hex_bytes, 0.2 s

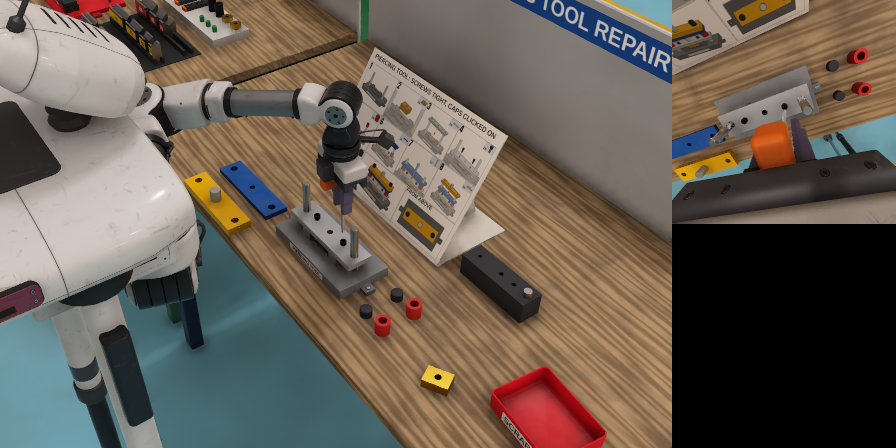R 6 970 1163, 1 100 1, 45 1 -89, 21. Base. Camera 1140, 0 66 75, 100 1 0

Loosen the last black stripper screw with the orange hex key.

7FD8018B67FF80081EFFF800800800
